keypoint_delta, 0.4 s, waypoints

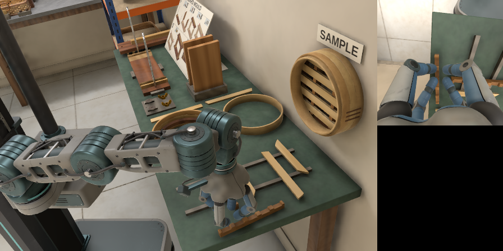R 0 660 518, 0 100 0, 37 0 93, 25, tips 0 -24 156, 21 0 155, 0 21 155, -20 0 155. Base. Camera 720, -9 59 80, 99 15 0

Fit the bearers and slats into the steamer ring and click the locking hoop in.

R549500512496501488505501511t500496501i508500503m500508503r492500503 B500500500
